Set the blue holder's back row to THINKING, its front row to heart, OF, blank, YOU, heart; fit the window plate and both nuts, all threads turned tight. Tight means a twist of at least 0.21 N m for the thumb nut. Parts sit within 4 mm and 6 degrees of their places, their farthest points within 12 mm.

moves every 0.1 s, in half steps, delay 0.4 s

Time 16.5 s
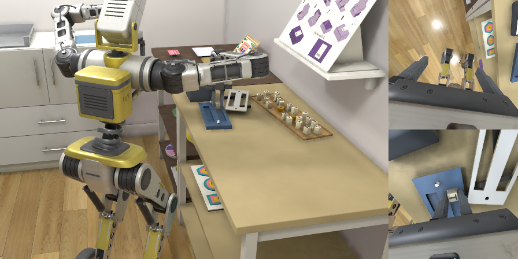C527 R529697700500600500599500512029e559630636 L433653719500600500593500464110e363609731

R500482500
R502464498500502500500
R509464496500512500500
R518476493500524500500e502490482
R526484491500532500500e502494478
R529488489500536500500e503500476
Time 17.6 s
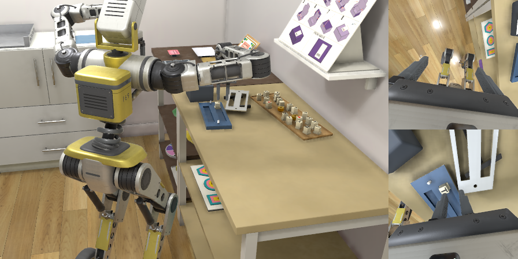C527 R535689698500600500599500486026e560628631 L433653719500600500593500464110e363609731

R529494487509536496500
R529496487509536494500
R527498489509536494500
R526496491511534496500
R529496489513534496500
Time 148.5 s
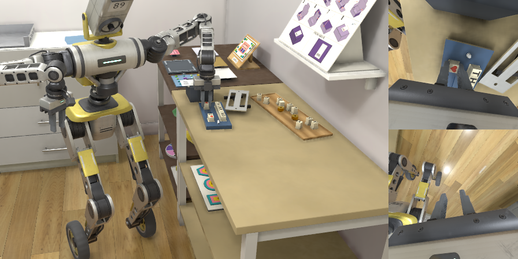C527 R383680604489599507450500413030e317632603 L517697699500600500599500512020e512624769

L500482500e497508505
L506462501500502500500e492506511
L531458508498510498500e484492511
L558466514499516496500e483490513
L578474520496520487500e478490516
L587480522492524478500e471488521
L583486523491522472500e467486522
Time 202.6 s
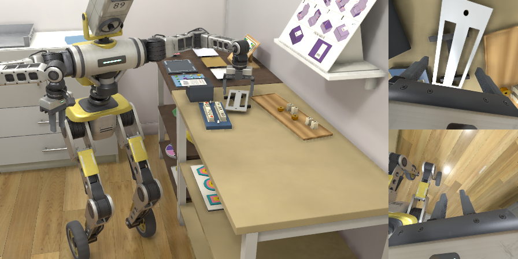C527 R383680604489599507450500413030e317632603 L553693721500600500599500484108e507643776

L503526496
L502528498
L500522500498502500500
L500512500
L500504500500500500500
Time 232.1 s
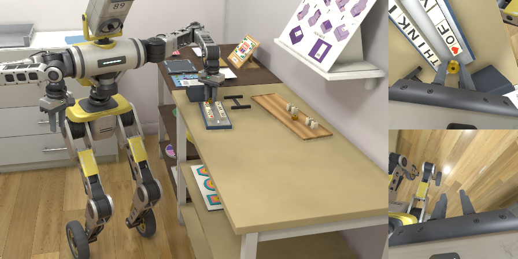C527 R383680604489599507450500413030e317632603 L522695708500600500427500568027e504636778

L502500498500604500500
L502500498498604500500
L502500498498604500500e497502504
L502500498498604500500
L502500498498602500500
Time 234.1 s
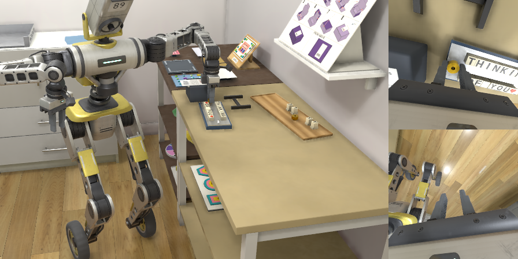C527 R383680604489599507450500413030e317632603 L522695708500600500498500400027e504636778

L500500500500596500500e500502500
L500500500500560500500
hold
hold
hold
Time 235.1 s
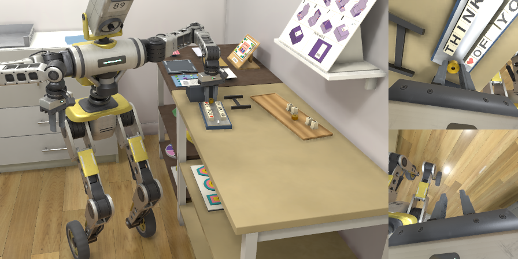C527 R383680604489599507450500413030e317632603 L522695708500600500408500460027e504637778

L500496500500396500500
L500498500500396502500
L500500500500398500500e500500502
L500500500500398500500
L500500500500396500500
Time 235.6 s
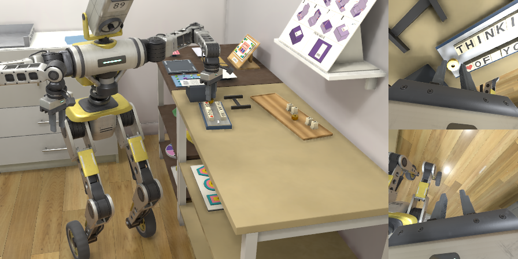C527 R383680604489599507450500413030e317632603 L522692708500600500451500413030e504637778

L500500500500396500500e500504502
L500500500500396500500
L500500500500398500500
L500500500500398500500
L500500500500396500500e500504502
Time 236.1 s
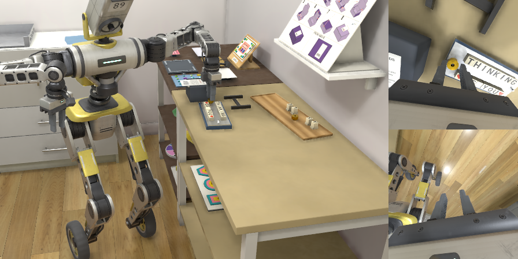C527 R383680604489599507450500413030e317632603 L522692708500600500544500410030e504636778

L500500500500396500500
L500500500500398500500
L500500500500398500500
L500500500500396500500e500500500
L500500500500396500500
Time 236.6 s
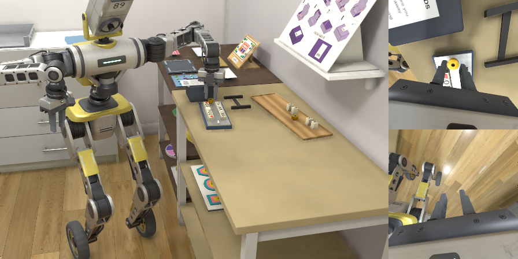C527 R383680604489599507450500413030e317632603 L522692708500600500600500496030e504636778

L500500500500396500500
L500500500500398500500e500500498
L500502500500398500500
L500504500500396500500
L500504500502396500500e505502497
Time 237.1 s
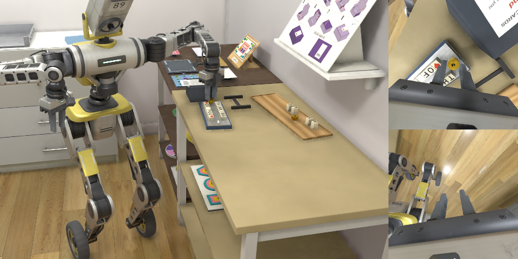C527 R383680604489599507450500413030e317632603 L522692708500600500568500574030e504635778

L500504500500402500500
L500510500500424500500
L500516500500452500500
L500512500500476500500
hold
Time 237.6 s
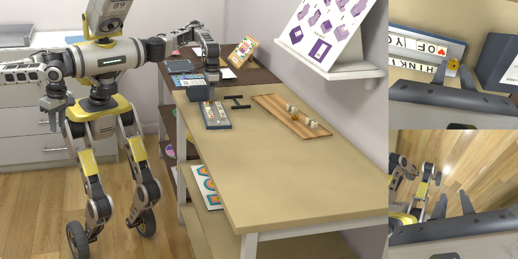C527 R383680604489599507450500413030e317632603 L522693708500600500477500597030e504635778

hold
hold
L500500500500542500482
L500500500500584500500e500506500
L500500498500598500500
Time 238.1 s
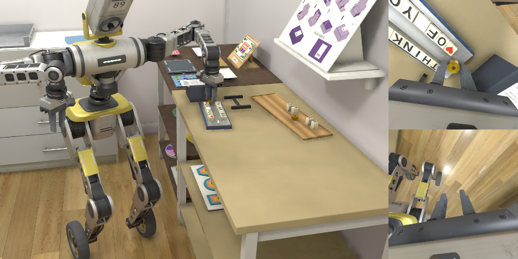C527 R383680604489599507450500413030e317631603 L522695708500600500440500580030e504634778

L500500498500598500500
L500500500500598500500
L500500500500600500500e500506502
L500500500500600500500
L500500500500598500500
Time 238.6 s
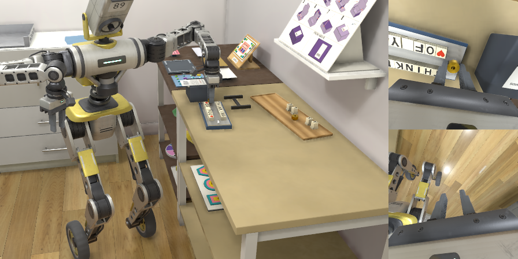C527 R383680604489599507450500413030e317632603 L522695708500600500494500600026e504635778

L500500500500598500500
L500500500500598500500e500502500
L500500500500598500500
L500500500500600500500
L500500500500600500500e497502504
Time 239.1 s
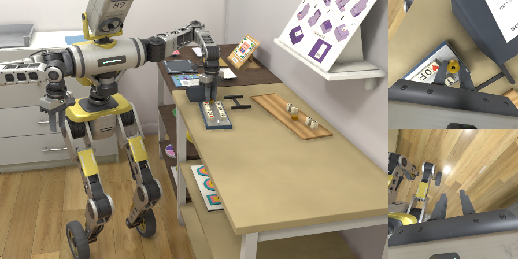C527 R383680604489599507450500413030e317632603 L522695708500600500576500564026e504635777

L500500500500592500500
L502500500500558500500
hold
hold
hold
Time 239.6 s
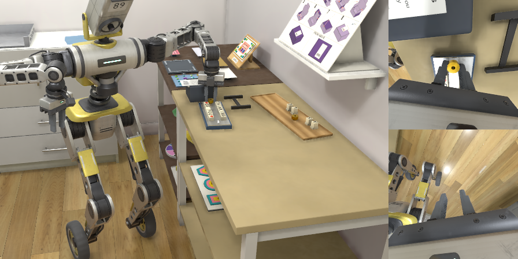C527 R383680604489599507450500413030e317632603 L522695708500600500597500478026e504634778

L500500498500536500500
L500500498500572500500e502504498
L500500498500586500500
L500500498500590500500
L500500498500592500500e500500502
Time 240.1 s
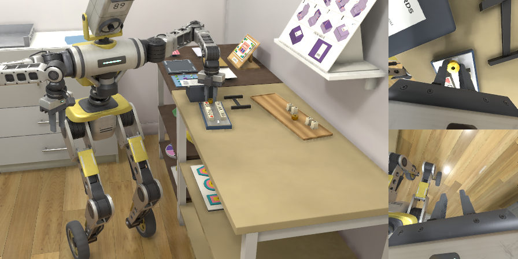C527 R383680604489599507450500413030e317632603 L522695708500600500588500453025e504634778

L500500498500584500500
L502500498500552500500
L500500498500520500500
hold
hold
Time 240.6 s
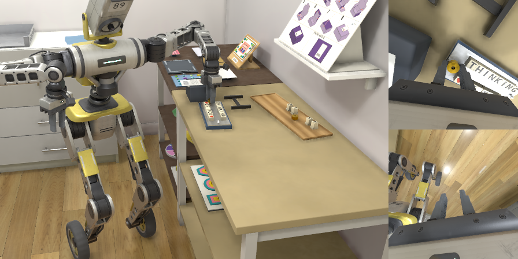C527 R383680604489599507450500413030e317632603 L522695708500600500529500404027e504635778

L500500498498524502500
L500500498498546502500e497504504
L500500498500534500500
hold
hold
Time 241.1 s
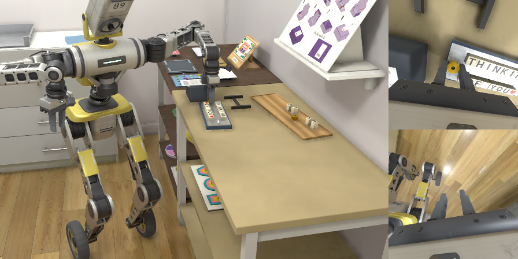C527 R383680604489599507450500413030e317632603 L522695708500600500517500402026e504634777

L500500500500504500510
L500500500500504500505
hold
hold
hold
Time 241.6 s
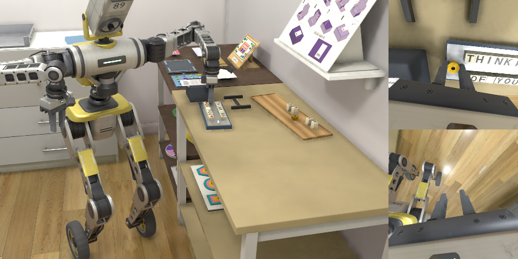C527 R383680604489599507450500413030e317632603 L522695708500600500499500400025e504635778

hold
L500492500
L500484500
L500480500
L500484500
L500490500
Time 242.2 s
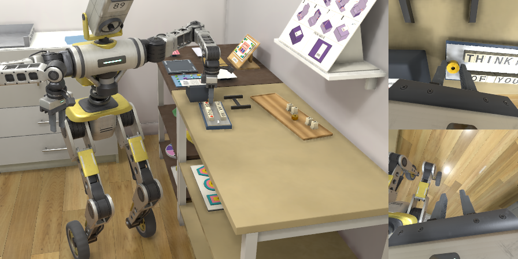C527 R383680604489599507450500413030e317632603 L522695708500600500497500400030e504635778

hold
hold
hold
L507496495500494502506
L516492491499488504500
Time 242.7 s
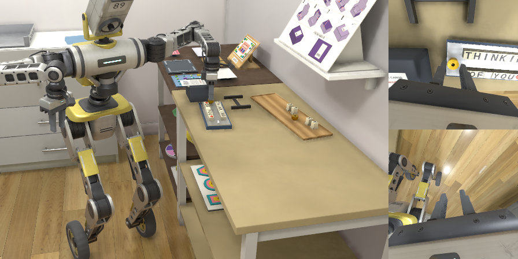C527 R383680604489599507450500413030e317632603 L522691708500600500497500400030e504635778

L527492487499480506500
L532492482500474510500
L538490475500470512500
L543492468498468512500
L546494464496466511500
L544496462495464513500
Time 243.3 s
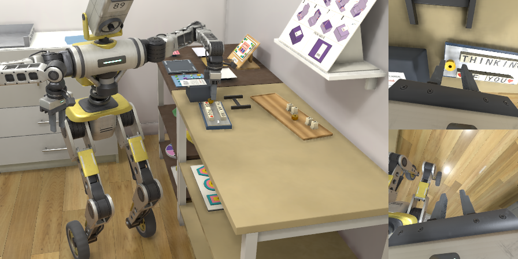C527 R383680604489599507450500413030e317632603 L525690706497600499506500400036e506635776

L543498460495464513500
L543500458496464511500
L544500456494466511500
L542502453492466511500
L544504456490464508500
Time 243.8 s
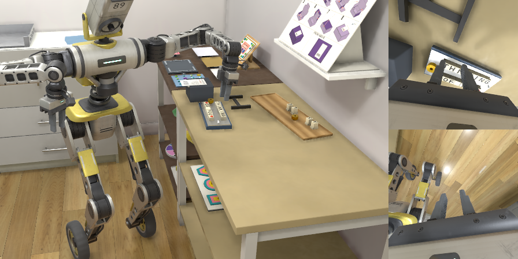C527 R383680604489599507450500413030e317632603 L537688698486599494536500407036e516637767

L545504458490464508500
L545504458490464508500
L547504458490466508500
L549504461490466508500
L550506463489464506500
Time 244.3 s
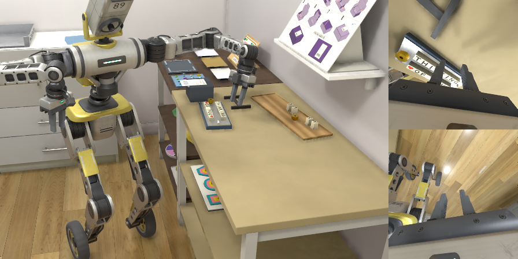C527 R383680604489599507450500413030e317632603 L549688686479596482565500424036e523638758

L549506467487464505500
L553506472487464505500
L554504474487464504500
L556504477487466504500
L558504483487466502500
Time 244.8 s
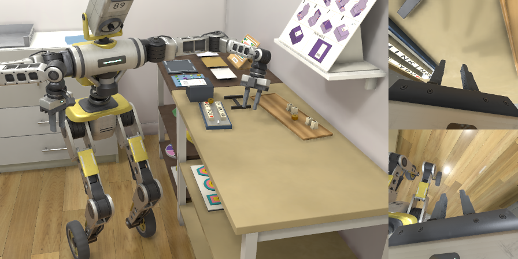C527 R383680604489599507450500413030e317632603 L562690675480592466587500450036e528640750

L562504488487464502500
L562502494487464502500
L564500498486464499500e505498493
L567498503486464499500e505498493
L570496508486466497500e504500493
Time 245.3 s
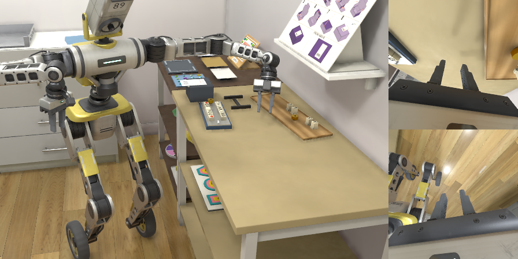C527 R383680604489599507450500413030e317632603 L577691668490586450598500481036e530642745

L570498516490474498500
L567498520494480499500
L553500519496490499500
L540500516
L526502511
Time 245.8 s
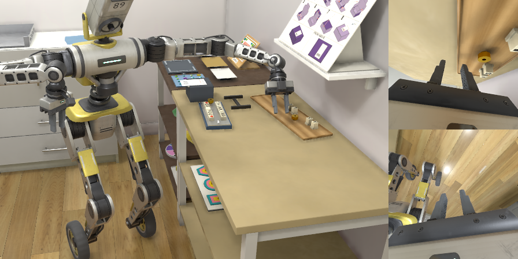C527 R383680604489599507451500413030e317632603 L595691668509579439599500514036e531642743

L513504505
L505504503
hold
hold
hold
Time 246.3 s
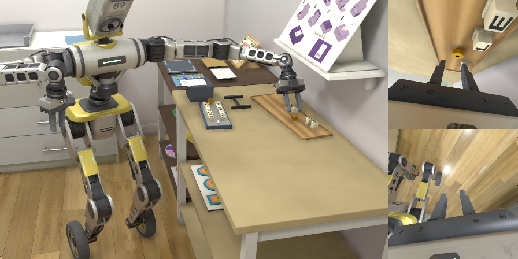C527 R383680604489599507450500413030e317632603 L608691673514576437597501523036e533644734

L502514500
L502530500
L502534498
L500526500
L500514502
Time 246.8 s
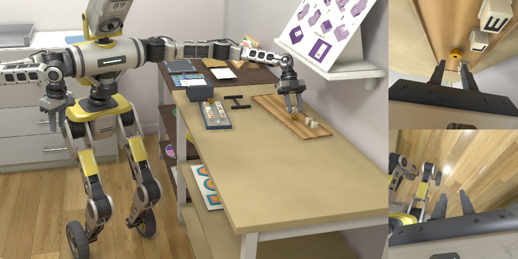C527 R383680604489599507450500413030e317632603 L609692673515576437597500523036e533644733

hold
hold
hold
L500500500500498500480
hold
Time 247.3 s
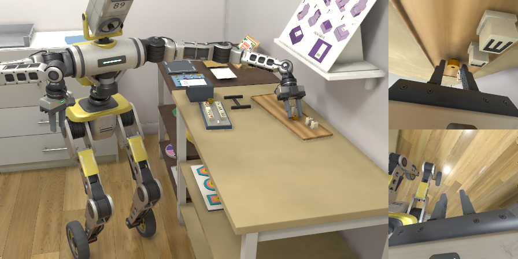C527 R383680604489599507450500413030e317632603 L609698673515576437597500523036e534647732

L500500500
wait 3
L500482500
L496462499
L471456494500502500500
L442464486500504500500
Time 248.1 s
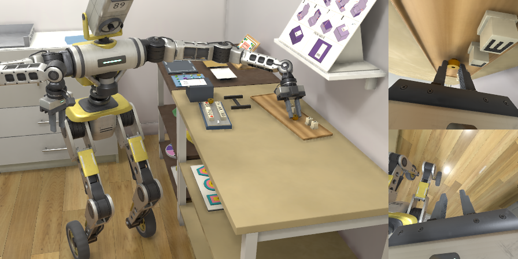C527 R383680604489599507450500413030e317632603 L609698673515576437597500524027e533647732

L414474483500504500500
L396482479500504500500
L389486476500506500500
L389486476500506502500
L389488476500506502500
